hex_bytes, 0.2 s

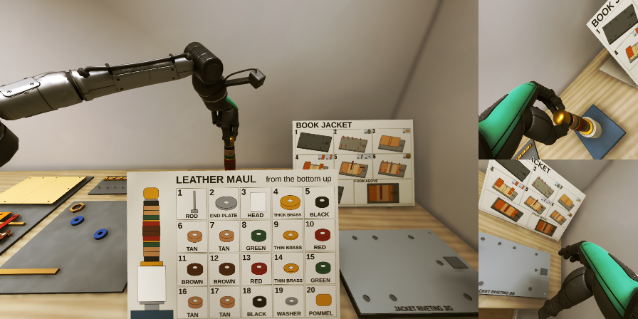R 446 213 191, 0 100 0, 33 0 95, 96, tips 15 -12 123, 21 106 124, 4 106 125, -13 107 122, -28 104 102. L -31 207 488, -1 100 0, -24 0 -97, 21, tips 16 -28 124, 23 -65 125, 5 -65 125, -10 -41 57, -21 -40 52. Base. Camera 464, 0 49 87, 100 1 0

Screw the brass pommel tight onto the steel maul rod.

80080080080080080000080080080080080080080080080080080080080080080080780180080C7F1B1AEF8800800800800800800800800800800800800800800800800800800
